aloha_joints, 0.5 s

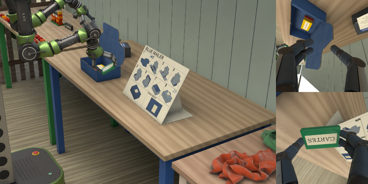R joints 14 -6 115 14 -109 24, 489 -301 154, 57 -18 -80, 61 -56 56, 80, tips 0 -51 145, 12 47 147, -12 46 146. L joints 6 9 107 15 -67 -146, 618 170 253, 24 -56 -79, 91 42 -3, 40, tips 0 29 145, 12 -28 147, -12 -28 146. Torso joints 735. Base. Camera -510 -2223 995, 48 77 -42, 85 -53 0
[0.108, 0.164, 1.875, 0.265, -1.178, -2.553, 0.32, 0.000, 0.029, 0.145, 0.012, -0.028, 0.147, -0.012, -0.028, 0.146, 0.245, -0.112, 2.009, 0.245, -1.897, 0.423, 0.63, 0.000, -0.051, 0.145, 0.012, 0.047, 0.147, -0.012, 0.046, 0.146, 0.735, 0.000, 0.000, 0.000]

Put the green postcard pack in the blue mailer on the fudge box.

[0.105, 0.219, 1.774, 0.375, -1.109, -2.648, 0.32, 0.000, 0.029, 0.145, 0.012, -0.028, 0.146, -0.012, -0.029, 0.146, -0.036, -0.004, 1.915, -0.036, -1.890, -0.276, 0.52, 0.000, -0.038, 0.145, 0.012, 0.038, 0.146, -0.012, 0.035, 0.146, 0.735, 0.000, 0.000, 0.000]
